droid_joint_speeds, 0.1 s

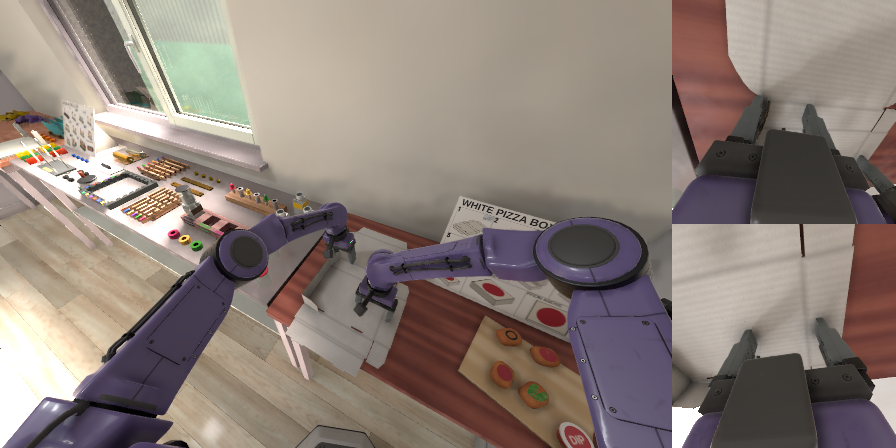R joints 110 12 42 96 -54 -55 104, 471 -66 15, 1 0 -100, -38 -93 0, 86. L joints 93 -2 43 38 -21 -66 20, 653 40 28, 7 -20 -98, -40 -90 16, 58. Torso joints 785. Base. Camera 128 10 667, 73 9 -67, 12 -99 0

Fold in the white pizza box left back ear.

[0.00, -0.01, 0.00, 0.00, 0.00, 0.00, 0.00, 0.10, 0.11, -0.08, -0.13, 0.22, 0.08, -0.34, 0.38, 0.57, 0.000, 0.000, 0.000, 0.00]
